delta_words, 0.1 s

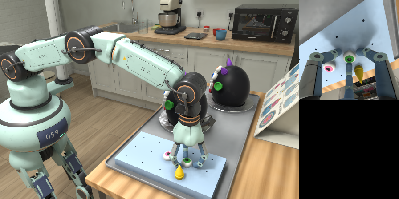R 99 513 544, 0 100 -1, 0 -1 -100, 41, tips 0 -29 147, 25 14 146, -25 14 147. Base. Camera 561, -2 47 88, 100 4 0

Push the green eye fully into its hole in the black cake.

R right 0 close 10t500505500i496498500m504497500
